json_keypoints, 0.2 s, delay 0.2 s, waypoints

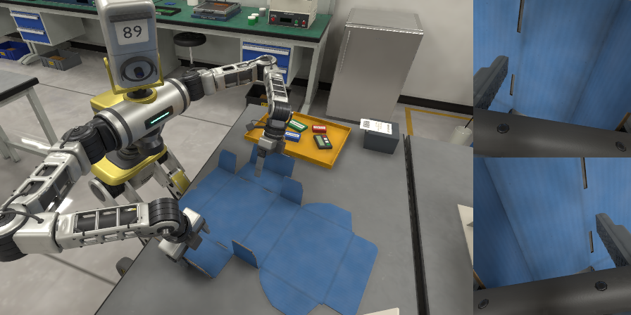R 412 -207 30, 0 34 -94, -1 94 34, 90. L 410 162 30, 0 -34 -94, -1 94 -34, 90. Base. Camera 752 -517 702, -43 64 -64, 83 56 1
{"right": {"points": [412.2, -247.7, 142.9, 412.7, -259.1, 11.3, 412.1, -155.3, 48.6]}, "left": {"points": [410.1, 202.9, 143.0, 410.0, 213.7, 11.4, 410.8, 109.9, 49.2]}, "base": [0.0, 0.0, 0.000]}

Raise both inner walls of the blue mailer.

{"right": {"points": [412.6, -239.1, 162.9, 413.3, -250.6, 31.4, 412.6, -147.0, 68.3]}, "left": {"points": [410.3, 193.2, 162.2, 409.9, 204.3, 30.6, 410.6, 100.8, 67.9]}, "base": [-0.4, 0.2, 0.000]}
